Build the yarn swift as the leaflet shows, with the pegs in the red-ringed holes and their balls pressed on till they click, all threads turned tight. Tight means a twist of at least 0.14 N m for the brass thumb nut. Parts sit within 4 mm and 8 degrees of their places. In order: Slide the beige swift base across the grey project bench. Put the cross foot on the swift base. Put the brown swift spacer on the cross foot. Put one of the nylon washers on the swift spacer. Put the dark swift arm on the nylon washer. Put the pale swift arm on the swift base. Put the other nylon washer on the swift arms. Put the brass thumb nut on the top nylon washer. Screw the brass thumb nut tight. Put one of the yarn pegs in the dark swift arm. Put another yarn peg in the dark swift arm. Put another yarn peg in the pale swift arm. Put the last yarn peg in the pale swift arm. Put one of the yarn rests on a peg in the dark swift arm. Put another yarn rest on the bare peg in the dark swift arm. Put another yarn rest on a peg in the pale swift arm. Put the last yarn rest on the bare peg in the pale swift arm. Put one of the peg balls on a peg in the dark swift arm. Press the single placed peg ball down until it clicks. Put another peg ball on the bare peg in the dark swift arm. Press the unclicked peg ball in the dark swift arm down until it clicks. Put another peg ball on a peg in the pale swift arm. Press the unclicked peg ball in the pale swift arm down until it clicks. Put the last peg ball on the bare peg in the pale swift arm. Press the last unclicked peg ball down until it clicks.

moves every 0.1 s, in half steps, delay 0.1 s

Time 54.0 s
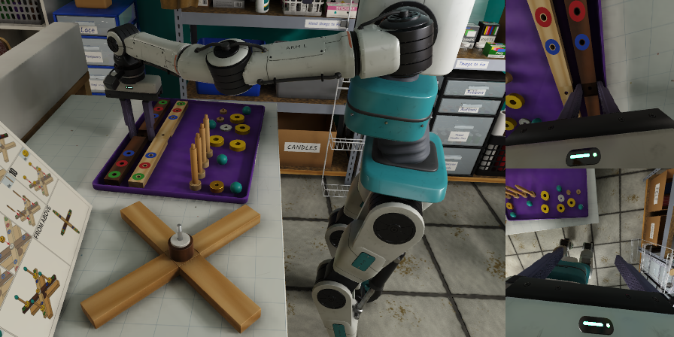C535 R542558529500600500529500596128e578505593 L432640482501600509401500511033e494570434

L500496500
L500484500
L500468500
L503444495500502500500
L507424488
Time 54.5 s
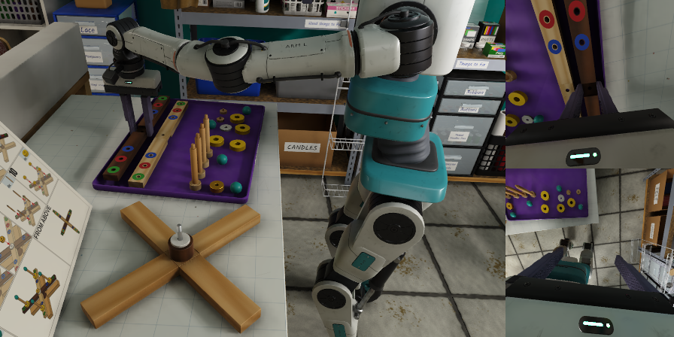C535 R542558529500600500529500596128e578505593 L432633482501600509401500511033e493568432

L514414469500506500500
L523416451501510498500
L531428433501512498500
L537442422499514497500
L540456412499516497500
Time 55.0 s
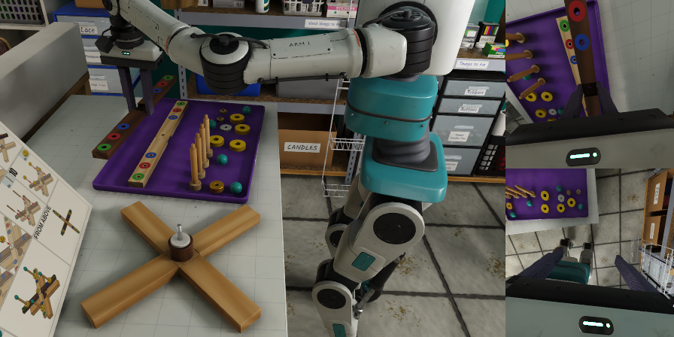C535 R542558529500600500529500596128e578505593 L439613468501600509402499520034e493562413

L541464409501516498500
L543474405501516498500e529490402
L544482403499518497500e536486406
L547488403499518497500
L547492403499518497500
